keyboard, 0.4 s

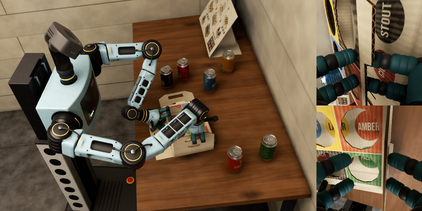R 47 1231 993, -4 97 26, 14 26 -95, 38, tips 19 -27 112, 19 27 112, -19 28 112, -19 -27 112. L -58 1308 1136, 84 52 14, -51 86 -9, 2, tips 19 -2 105, 19 -20 108, -19 -19 108, -19 -2 104. Base. Camera 1353, -7 72 69, 100 9 0

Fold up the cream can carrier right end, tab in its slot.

R> w1 x1 L> x2
